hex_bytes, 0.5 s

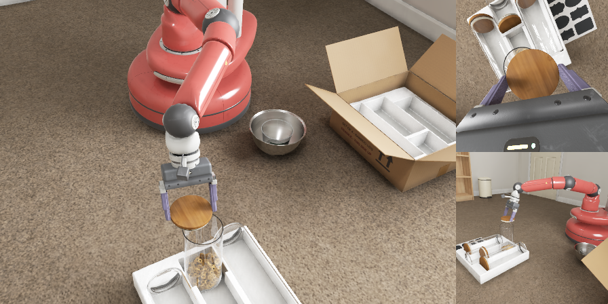R -61 862 736, 10 93 -36, -96 0 -27, 101. Camera 1138, 2 67 74, 100 -3 0

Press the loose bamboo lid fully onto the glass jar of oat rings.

88E6F98EC8008008002C0
